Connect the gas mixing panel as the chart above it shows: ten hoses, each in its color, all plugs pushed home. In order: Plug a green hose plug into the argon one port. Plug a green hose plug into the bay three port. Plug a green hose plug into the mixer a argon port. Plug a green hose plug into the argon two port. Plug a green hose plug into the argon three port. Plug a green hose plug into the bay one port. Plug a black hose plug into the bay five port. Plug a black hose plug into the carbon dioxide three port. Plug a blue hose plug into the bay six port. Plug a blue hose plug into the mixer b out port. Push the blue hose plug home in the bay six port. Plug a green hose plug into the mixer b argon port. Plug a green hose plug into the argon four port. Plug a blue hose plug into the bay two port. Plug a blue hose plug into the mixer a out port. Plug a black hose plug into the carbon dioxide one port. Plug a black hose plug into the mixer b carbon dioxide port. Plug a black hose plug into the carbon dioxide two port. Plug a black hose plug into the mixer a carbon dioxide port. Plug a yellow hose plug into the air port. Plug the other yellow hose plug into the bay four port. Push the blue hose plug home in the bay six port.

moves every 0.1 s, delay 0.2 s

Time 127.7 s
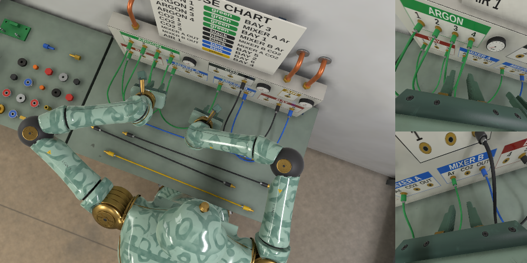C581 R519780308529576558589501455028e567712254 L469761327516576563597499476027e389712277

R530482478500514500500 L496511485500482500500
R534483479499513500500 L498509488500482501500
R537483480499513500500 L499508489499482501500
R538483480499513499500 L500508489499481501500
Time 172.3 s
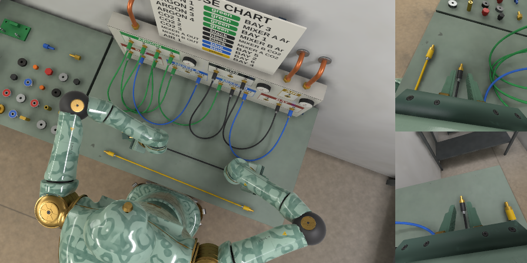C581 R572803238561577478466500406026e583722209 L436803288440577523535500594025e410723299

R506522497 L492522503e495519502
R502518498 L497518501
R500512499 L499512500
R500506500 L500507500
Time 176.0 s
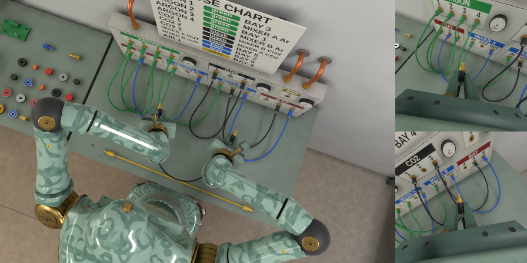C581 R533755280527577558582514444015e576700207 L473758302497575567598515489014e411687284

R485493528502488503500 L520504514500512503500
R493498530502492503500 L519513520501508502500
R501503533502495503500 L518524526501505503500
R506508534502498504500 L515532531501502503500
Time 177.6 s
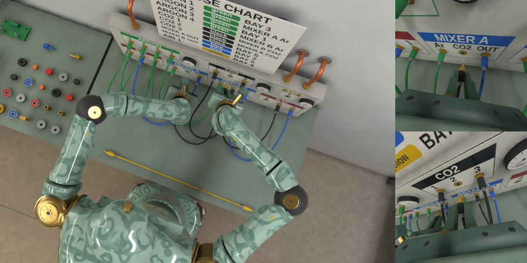C581 R529765324504574567590526466015e569714229 L492795337504574567590526466014e425719294

R500500500
hold
hold
R499499499
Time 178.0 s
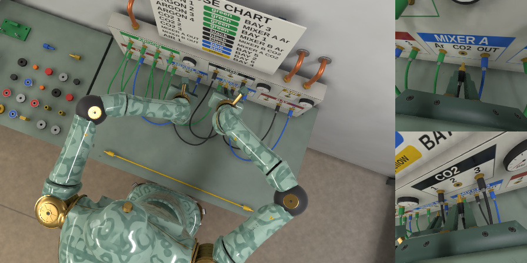C581 R529765324504574567590526466015e569714229 L492795337504574567590526466014e425719294

hold
hold
hold
hold
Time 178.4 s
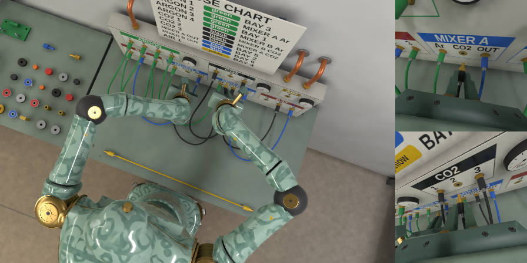C581 R529765324504574567590526466015e569714229 L492795337504574567590525466014e425719294

R503500503 L499500505
R505500507 L498500510
R505500509 L499500510
R504499508 L502499509
R503499507 L503499508
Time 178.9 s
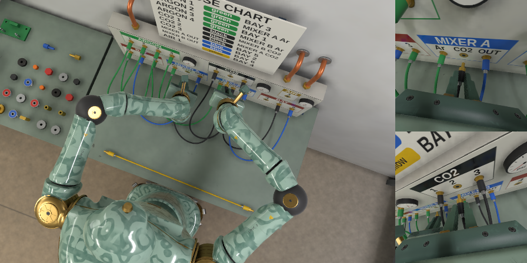C581 R530765325504574567590526466015e569715230 L492795340504574567590526466014e425719295

R503499507500500500500 L502499507
R502499506 L502499506
R502499505 L502499505
R502499505 L502499505
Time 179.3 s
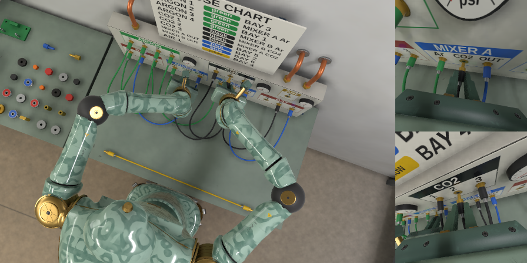C581 R532765329504574567590526466015e567716232 L492795344504574567590526466014e425721295

R502500506 L502500506
L502500505
R502499503
hold
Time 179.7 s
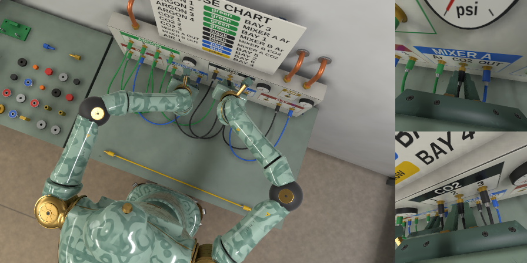C581 R532765331504575566590526466015e566716233 L493795345504574567591525466014e426722294

hold
R503499507 L502500506
R505500511 L503500510
R505500512 L504500513
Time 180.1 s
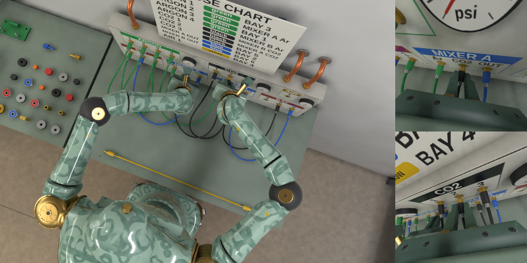C581 R532765331504575566590526466015e566716233 L494795346504574567591525466014e427722294

R506500514 L505500516
R506500514 L505500516
R505500509 L504500511
R502500503 L502500505
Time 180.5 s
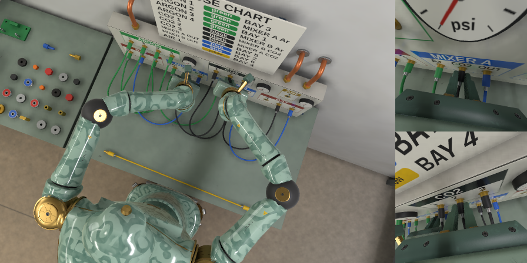C581 R533765333503576565590526466015e565717235 L494795347503575566591526466015e428724294

R500500498 L499500500
R500499497 L499499498
R500499497
hold
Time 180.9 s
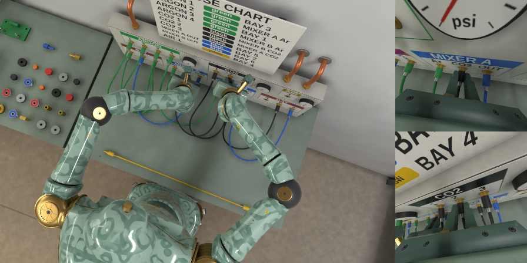C581 R533765333504574567590526466015e566717234 L494795347504574567590525466014e427723294

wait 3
L499499498
L499499497
hold
hold
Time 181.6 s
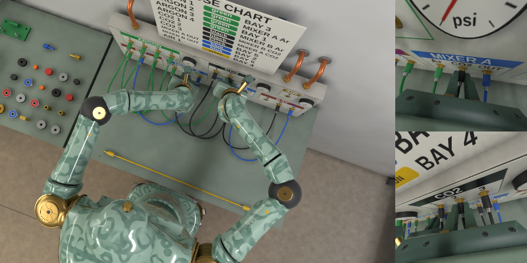C581 R533765333504574567591526466015e566717233 L494795347505574567591525466014e427722294

R500499497499500500513 L499499497500500500514
hold
R499498497 L499497497
R497494489 L498494489
